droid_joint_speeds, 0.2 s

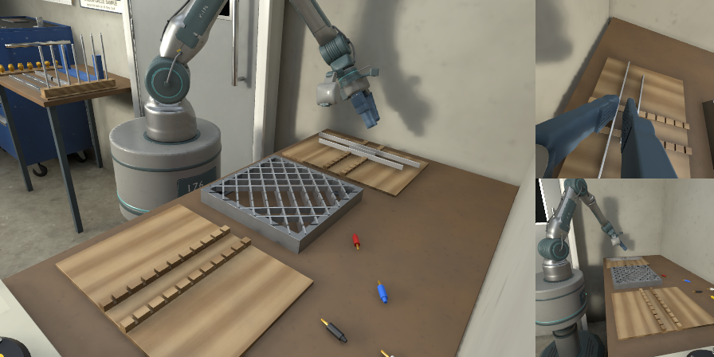R joints -54 26 112 -68 32 -75, 484 409 927, 64 4 -76, 7 -100 1, 11. Torso joints 96. Base. Camera 954 -575 1273, -59 66 -47, 72 69 6

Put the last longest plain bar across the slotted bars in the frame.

[0.00, 0.15, 0.06, -0.31, -0.07, 0.37, 0.88, 0.000, 0.000, 0.000, 0.00]
